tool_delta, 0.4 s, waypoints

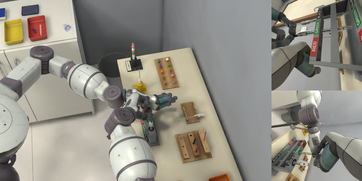R 21 1280 835, 72 66 20, -20 -7 98, 0, tips 24 47 133, 27 68 136, 9 54 84. L 110 1329 931, 87 23 44, -49 50 71, 6, tips 21 -39 153, 24 -77 155, 9 -54 93. Base. Camera 2241, -3 81 59, 100 3 0

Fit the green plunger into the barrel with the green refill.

R499500499500499500500t500502499i500498499m500500500 L500500500500500500501t500500500i500501500m500500500 B500500500
